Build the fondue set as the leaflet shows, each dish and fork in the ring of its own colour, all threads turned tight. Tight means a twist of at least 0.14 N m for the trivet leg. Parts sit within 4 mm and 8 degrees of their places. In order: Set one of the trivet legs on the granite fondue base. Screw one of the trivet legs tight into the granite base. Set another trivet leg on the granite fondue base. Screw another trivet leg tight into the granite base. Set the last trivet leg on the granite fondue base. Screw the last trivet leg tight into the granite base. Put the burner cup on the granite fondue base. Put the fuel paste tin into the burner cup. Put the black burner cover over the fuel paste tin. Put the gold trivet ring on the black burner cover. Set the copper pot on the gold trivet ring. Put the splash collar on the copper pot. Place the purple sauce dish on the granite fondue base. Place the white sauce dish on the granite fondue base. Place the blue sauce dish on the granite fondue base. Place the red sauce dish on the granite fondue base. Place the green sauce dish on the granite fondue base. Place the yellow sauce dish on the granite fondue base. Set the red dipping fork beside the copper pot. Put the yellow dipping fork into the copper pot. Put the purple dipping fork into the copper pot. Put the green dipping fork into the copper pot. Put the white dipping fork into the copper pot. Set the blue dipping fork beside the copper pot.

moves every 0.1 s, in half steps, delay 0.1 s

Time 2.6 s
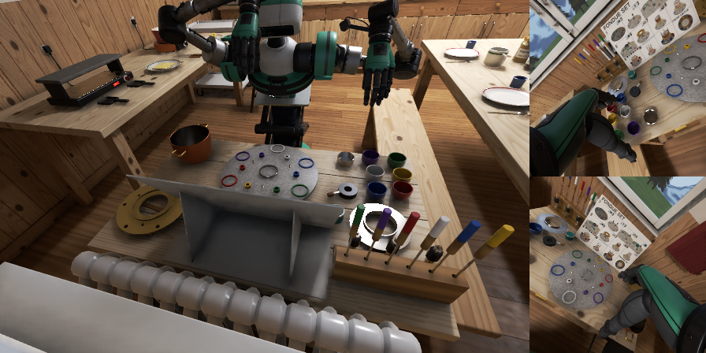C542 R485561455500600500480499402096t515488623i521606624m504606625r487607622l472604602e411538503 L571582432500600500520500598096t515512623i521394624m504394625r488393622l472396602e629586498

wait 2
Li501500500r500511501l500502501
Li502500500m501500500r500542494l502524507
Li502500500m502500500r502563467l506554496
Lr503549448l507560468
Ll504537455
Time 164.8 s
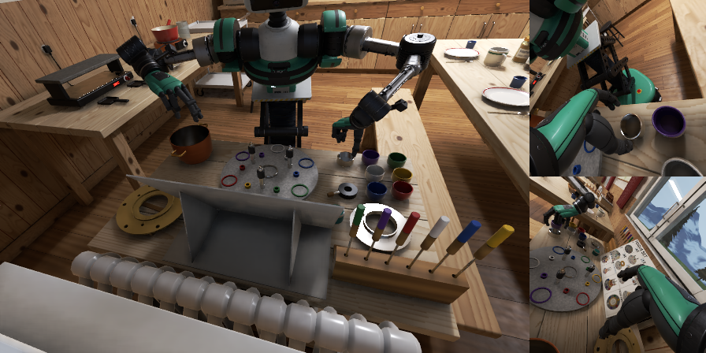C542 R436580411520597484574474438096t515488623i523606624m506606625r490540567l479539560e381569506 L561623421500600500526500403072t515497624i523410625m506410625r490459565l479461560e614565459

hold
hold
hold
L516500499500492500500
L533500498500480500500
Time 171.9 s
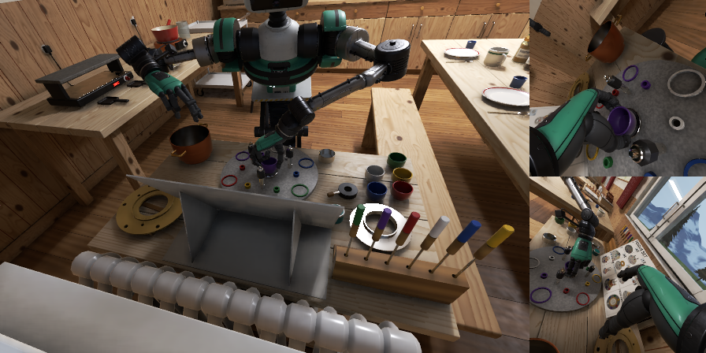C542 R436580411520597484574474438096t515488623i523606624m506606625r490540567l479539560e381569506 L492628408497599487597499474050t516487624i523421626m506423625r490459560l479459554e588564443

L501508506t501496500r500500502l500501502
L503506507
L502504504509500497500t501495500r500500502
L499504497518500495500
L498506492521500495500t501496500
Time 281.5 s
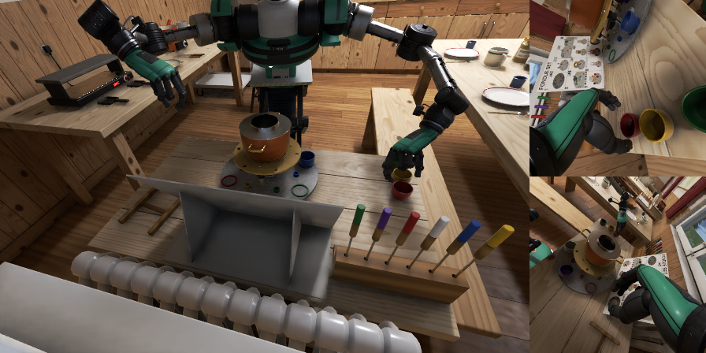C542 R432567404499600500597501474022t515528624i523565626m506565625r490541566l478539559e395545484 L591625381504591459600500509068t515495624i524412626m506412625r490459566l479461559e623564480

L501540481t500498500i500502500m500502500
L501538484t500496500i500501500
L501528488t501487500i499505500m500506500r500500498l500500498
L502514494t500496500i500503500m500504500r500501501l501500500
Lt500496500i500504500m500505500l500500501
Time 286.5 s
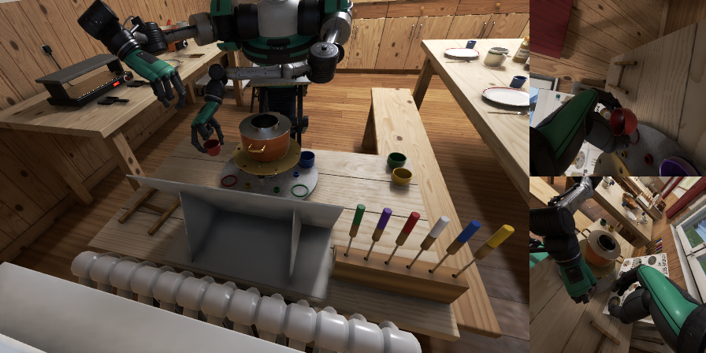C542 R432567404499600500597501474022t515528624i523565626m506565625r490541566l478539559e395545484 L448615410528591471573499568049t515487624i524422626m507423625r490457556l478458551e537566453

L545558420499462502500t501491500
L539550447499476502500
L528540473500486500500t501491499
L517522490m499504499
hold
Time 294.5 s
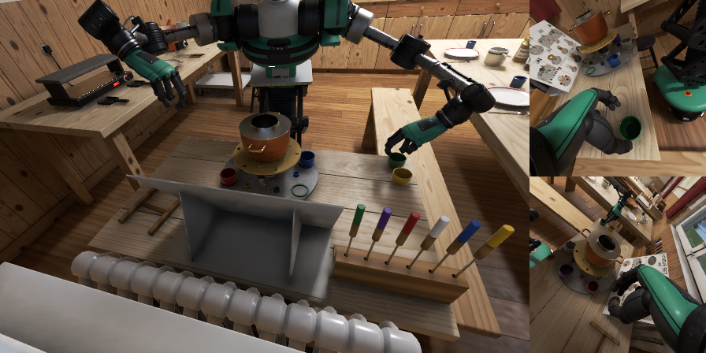C542 R432567404499600500597501474022t515528624i523565626m506565625r490541566l478539559e395545484 L602622410497597524600501509069t515495624i524412625m506411626r490460566l478461560e619570478

hold
hold
hold
hold
L498512503
L497524508
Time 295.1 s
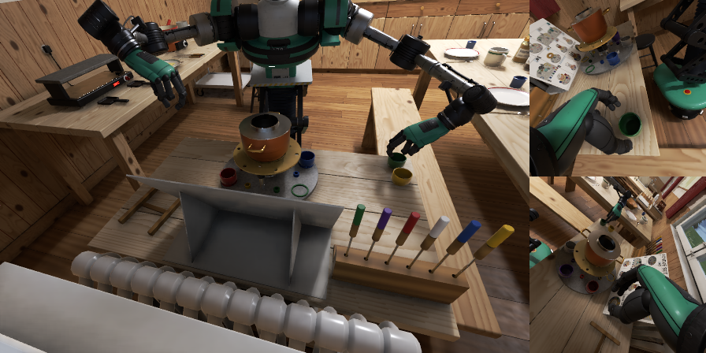C542 R432567404499600500597501474022t515528624i523565626m506565625r490541566l478539559e395545484 L602623409498597524600500509069t515495624i524412625m506411626r490460566l478461560e619570478

L496536509e501508503
L498542511t500497500i500502500m500502500e499506504
L498540511t500494500i500504500m500503499r500500499e501508503
L499530509t500498500i500503500m500502500r500499500
Lt500495500i500506500m500505500r500499500
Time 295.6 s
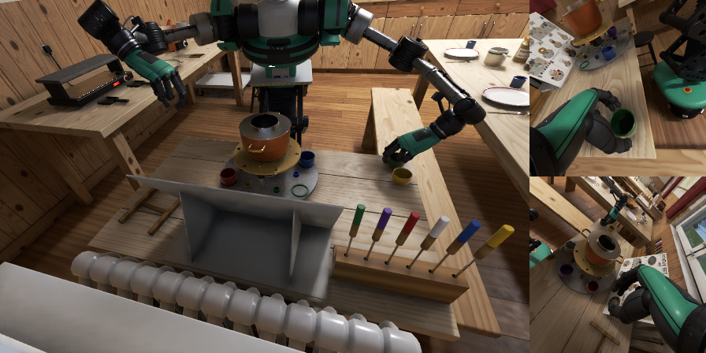C542 R432567404499600500597501474022t515528624i523565626m506565625r490541566l478539559e395545484 L602633412498597524600500509062t515491624i524415625m506414625r490460566l478461560e619572480

L501504503t500496500i500506500m500505500r500500501
Lt500496500i500505500m500505500
Lt500496500i500504500m500505500
Lt500496500
Lt501489499i499505500m500505499r500500498l501500499
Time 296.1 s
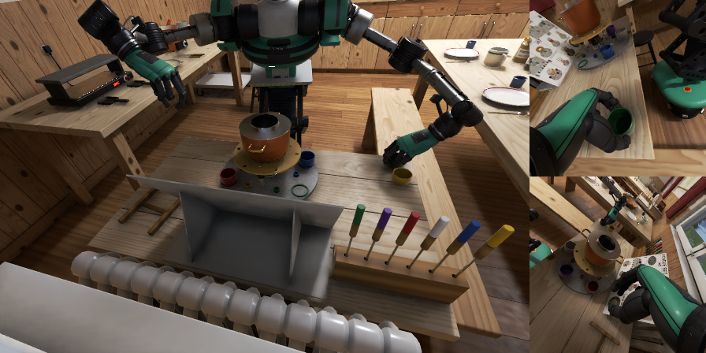C542 R432567404499600500597501474022t515528624i523565626m506565625r490541566l478539559e395545484 L602633412498597524600500509051t515487624i524421625m506421625r490460567l478461560e619573480

Lt502475495i499512498m500511497r500500497l501499498
L500496500t502466492i499517497m499515496r500500497l501500497
L500480500t502473494i499515498m500513497r500500497l501500497
L497460498t501476495i499514498m500512497r500500497
L487440494500498500500t501483497i499510498m500509498r500500497l500500498
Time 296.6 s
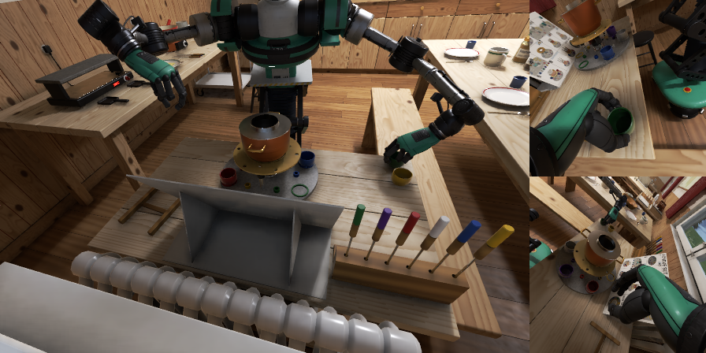C542 R432567404499600500597501474022t515528624i523565626m506565625r490541566l478539559e395545484 L601629412498597524600500509047t515484624i524422625m506422625r490460562l479461556e620571480

L471434490502496501500t501487498i499508499m500506499r500500497l500500498
L433450474502490501500t501491499i499506499m500505499l500499498
L399476460500484500500t501493500i499505500m500503500r500499497l500499498
L376494451500480500500t501494500i499504500
L373498449500476500500m500502500r500498499l500499500e467516467
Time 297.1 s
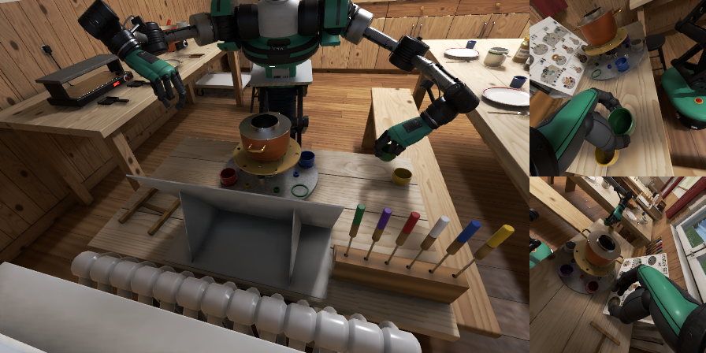C542 R432567404499600500597501474022t515528624i523565626m506565625r490541566l478539559e395545484 L582620404496597524598500519049t515486625i524422626m506422625r490459558l479460553e617572476

L373500449499474502500t501492499m500503499e463514465
L374502450497472501500t501491499
L371502451497472501500i500505499l500500499
L371502451497472501500t501490499m500504499r499499499l500499499
L371504451497474501500i499506499r499499498l500499499
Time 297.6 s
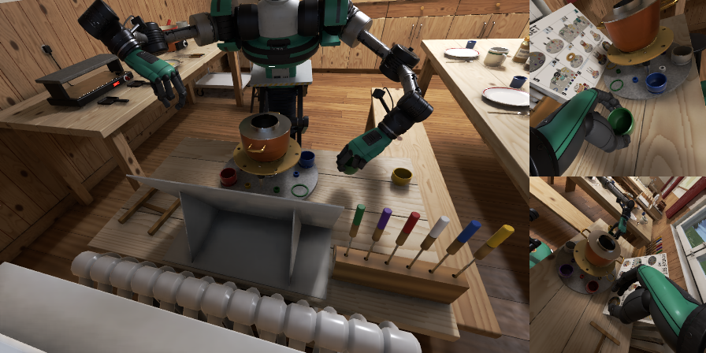C542 R432567404499600500597501474022t515528624i523565626m506565625r490541566l478539559e395545484 L553620393491597523592500540049t515486625i524422625m506422625r490458558l478459553e608575469

L373506452497474501500l500499499
L381510457497478501500t501489499
L396514465497484501500m500505499e433500466
L425518478498490499500e450500478
L454518490498494499500e469504488
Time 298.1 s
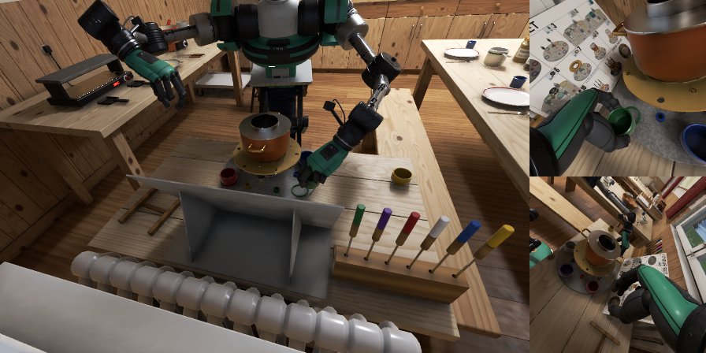C542 R432567403499600500597501474022t515528624i523565626m506565625r490541566l478539559e395545484 L521623382487597520583500556049t515486625i524422625m506422625r490457556l478458551e587577458

L479516498e487506498
L493506500499498502500
hold
hold
hold
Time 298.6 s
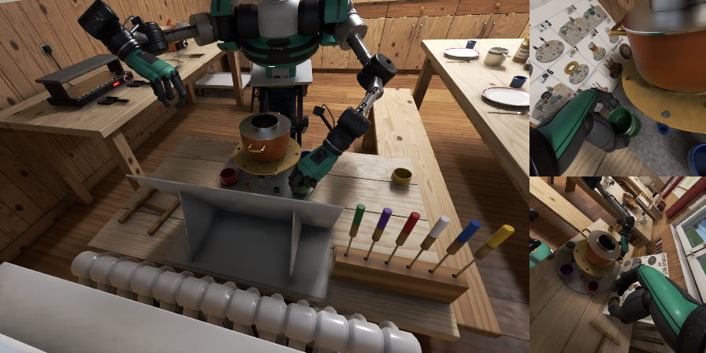C542 R432567404499600500597501474022t515528624i523565626m506565625r490541566l478539559e395545484 L518625381486597520582500557049t515486625i524422625m506422625r490457556l478458551e586578457

L494508505498500496500
L489518512497500493500
L490522510
L497518505
L499510502
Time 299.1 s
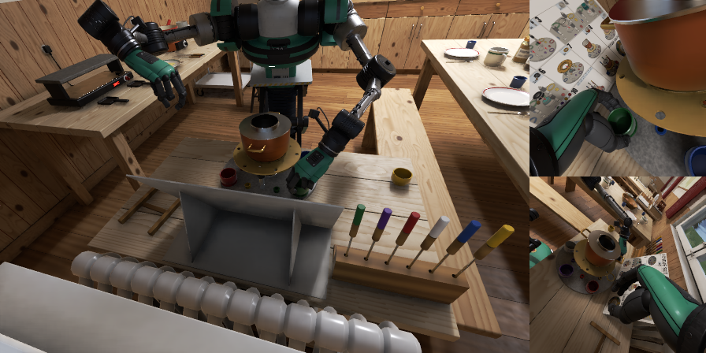C542 R432567404499600500597501474022t515528624i523565626m506565625r490541566l478539559e395545484 L517629383489598519582498558049t515486625i524422625m506422625r490457556l478458551e586579458

L499504502
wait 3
Lt500494500i500503500m500502500
Lt500499500i500500501m500500501
Lt500501500i500499500m500499500
Lt500501500i500498500m500498500
Lt500502500i500498500m500498500
Lt500503500i500497500m500497500
Lt500506500i500493500m500494500r500501502l501502502
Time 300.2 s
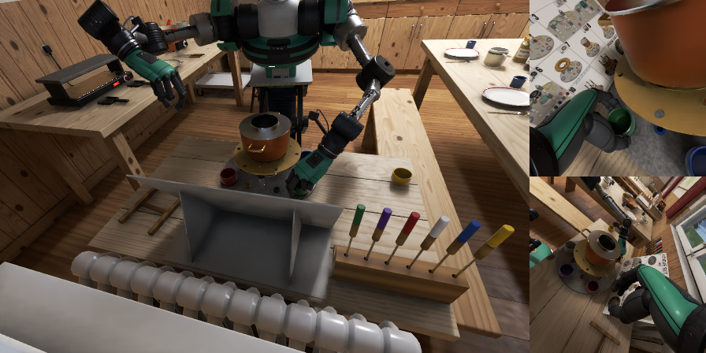C542 R432567404499600500597501474022t515528624i523565626m506565625r490541566l478539559e395545484 L517630383489598519582498558054t515488625i524420626m506420625r490457556l478458551e585580458

Lm500494500r501503504l500501503
Lt500503500r500502506l501502505
Lr500500504l500501503
L501490498r500500502
L503476495r500500502l500500502
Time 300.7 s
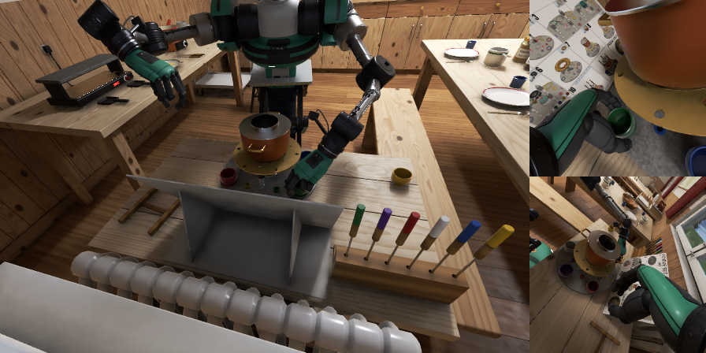C542 R432567404499600500597501474022t515528624i523565626m506565625r490541566l478539559e395545484 L517630383489598519582498558065t515494625i524413626m506413625r490459562l478460556e585580458

L513462492r500500502
L530454492r500500502
L549452492r500500502l501500502
L565456494
L562466494
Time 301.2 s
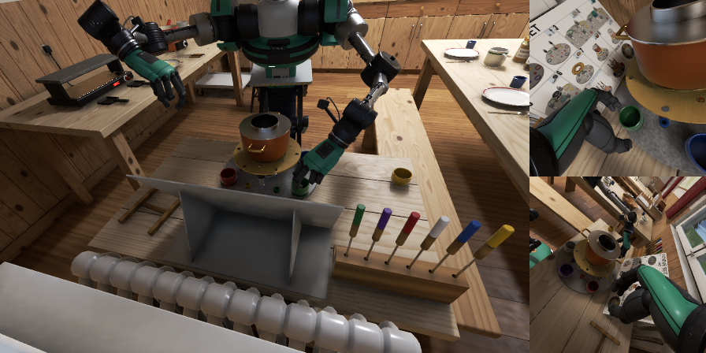C542 R432567404499600500597501474022t515528624i523565626m506565625r490541566l478539559e395545484 L526619381489598518582499558066t515494625i524413626m506413625r490459566l479461559e591576458

L547476496
L526486498
hold
hold
hold
hold
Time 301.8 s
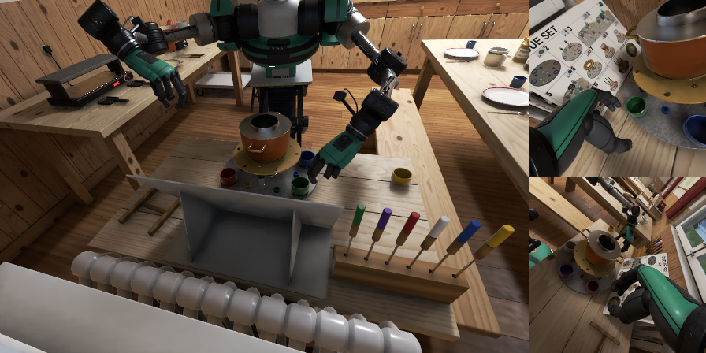C542 R432567404499600500597501474022t515528624i523565626m506565625r490541566l478539559e395545484 L532615380489598519582498557066t515494625i524413626m506413625r490459566l479460559e594574459

B500501499
B500506493
B501517481
B502530467
R507496500500500500500 B503541455
B504551445
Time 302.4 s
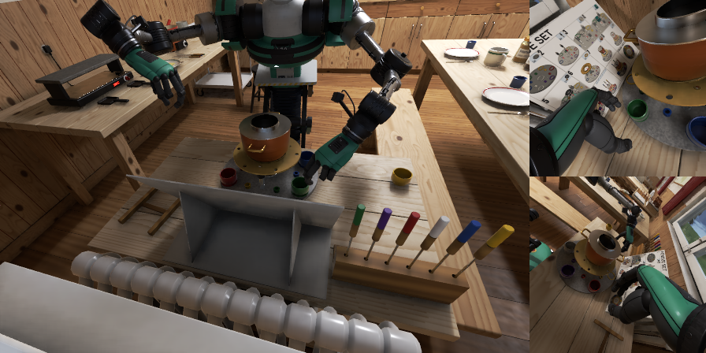C542 R431567409500600500594500466022t515528624i523565626m506565625r490541566l478539559e401545492 L529615377491598519586498550066t515494625i524413626m506413625r490459566l479460559e597574450

B505558436
B505563429
B506565427
B506566427
L501500498 B506563430
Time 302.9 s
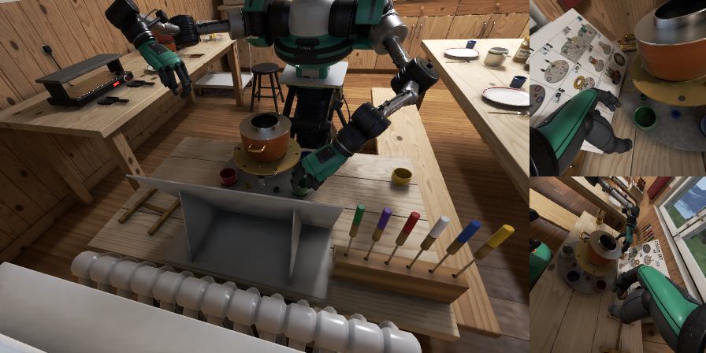C542 R433566425500600500583500444022t515528624i523565626m506565625r490541566l478539559e424545513 L520615370495598521596499527066t515494625i524413626m506413625r490459566l479460559e604574424

R499502497 B505557436
B504549446
B503539457
B502528470
B500515484
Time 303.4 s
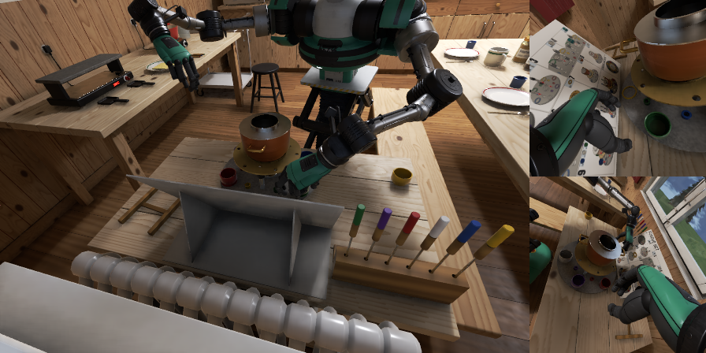C542 R436566435500600500572500430022t515528624i523565626m506565625r490541566l478539559e443545523 L512615365499598522600499510066t515494625i524413626m506413625r490459566l479460559e604574404

hold
hold
hold
hold
hold
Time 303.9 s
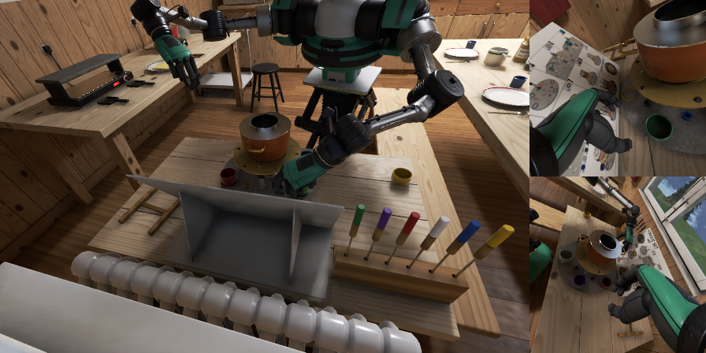C542 R436567436500600500571500430022t515528624i523565626m506565625r490541566l478539559e444545524 L511615366500598522600498509066t515494625i524413626m506413625r490459566l479460559e604574403

hold
hold
L503498502t500501500i500498500m500498500
L518500505500506500500
L538504512502512501500
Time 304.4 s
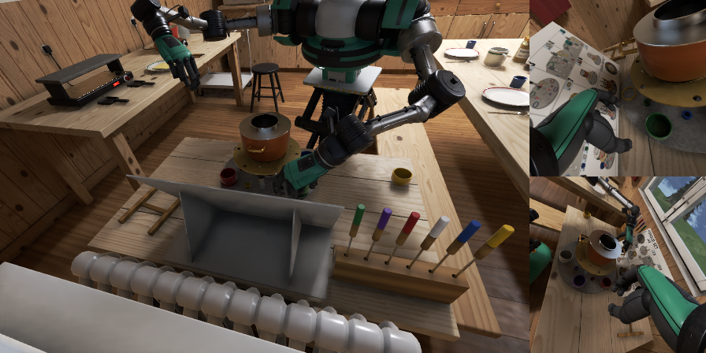C542 R436567436500600500571500430022t515528624i523565626m506565625r490541566l478539559e444545524 L513615366500598522600498508068t515494625i524412626m506412625r490459566l479460559e605575403

L569506520504524501500
L594508528507538500500
L613510534508552498500
L619512538509564497500
L619512538512570496500
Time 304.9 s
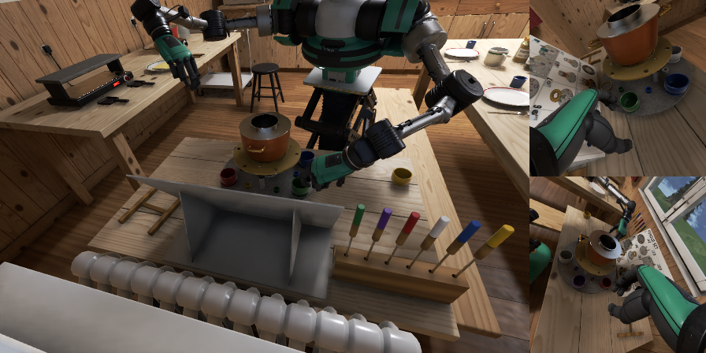C542 R436567436500600500571500430022t515528624i523565626m506565625r490541566l478539559e444545524 L537618373509597525596498471068t515495625i524412626m506411625r490459566l479460559e619576404

L615512538512572496500
L615512538512572493500
L617510539510572492500
L618510540508572491500e539480503
L620512541508570491500e549466502
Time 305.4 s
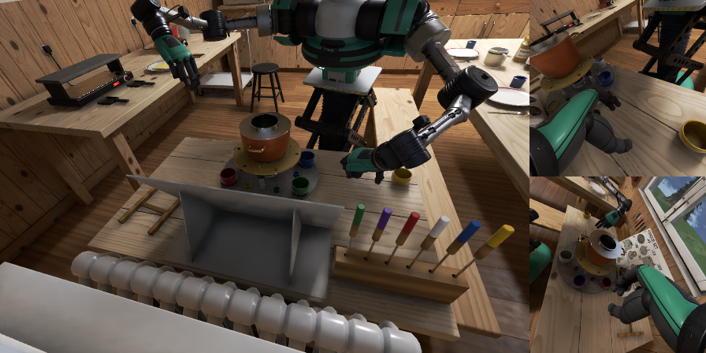C542 R436567436500600500571500430022t515528624i523565626m506565625r490541566l478539559e444545524 L568621383528594520560499420068t515495625i524412626m506411625r490459566l479460559e628574406

L617510539507560490500e557458505
L604510535506546492500e558466511
L578506527503530495500
L554504517502518497500
L526502508
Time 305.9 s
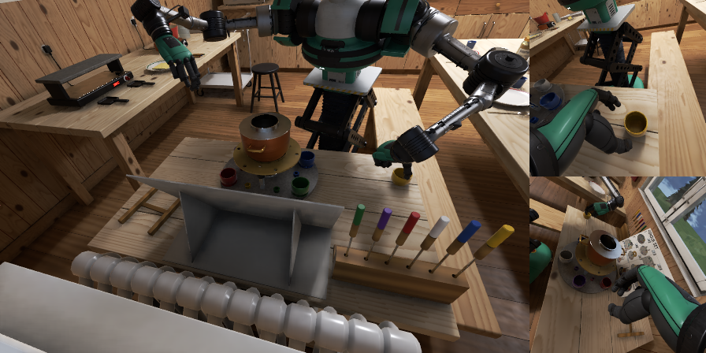C542 R436567436500600500571500430022t515528624i523565626m506565625r490541566l478539559e444545524 L591623390538592510527499404068t515495625i524412626m506411625r490459566l479460559e641566408

L511502502501504498500
L502500501
hold
hold
L502510504
L507524507501498498500
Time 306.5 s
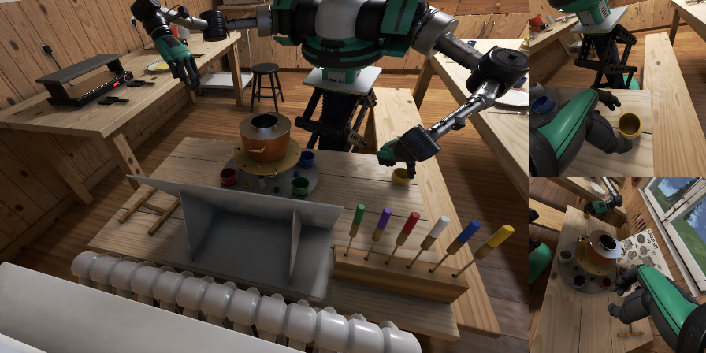C542 R436567436500600500571500430022t515528624i523565626m506565625r490541566l478539559e444545524 L593623390539591510525500403068t515495625i524412626m506411625r490459566l479460559e641566409

L513536509
L517542507t500499500i500502500m500502500
L515538506t500496500i500501500
L514528505t501486499i499506500m500507499r500500498l500500498
L506514502t500497500i500503500m500504500r500501500l500501500
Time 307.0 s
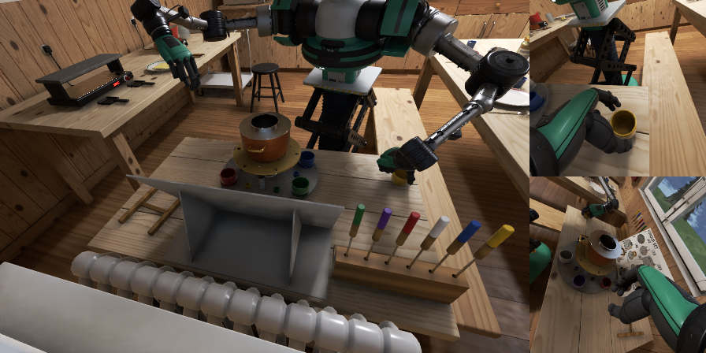C542 R436567436500600500571500430022t515528624i523565626m506565625r490541566l478539559e444545524 L596633392540591511526500404064t515492625i524413626m506413625r490459566l479460559e643568410

Lt500497500i500504500m500505500r500500501
Lt500504500i500504500m500505500l500500501
Lm500505500
Li500504500
Lt500489499i500504499m500504499r500500499
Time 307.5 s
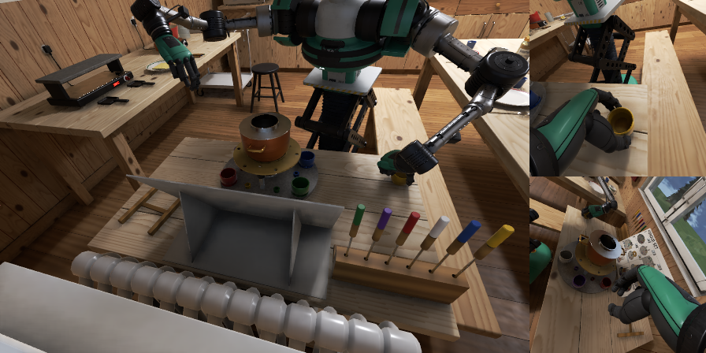C542 R436567436500600500571500430022t515528624i523565626m506565625r490541566l478539559e444545524 L596634392540591511526500404054t515489624i523420626m506422625r490460566l478461559e643568410

Lt501474496i499511498m500510497r500500497l501500497
Lt502466492i499515497m500515496
Lt502472494i499514498m500514496r500500497
L502496501t502475495m500513497r500500497l501500498
L502482501t501480497i499510499m500510498l501500498
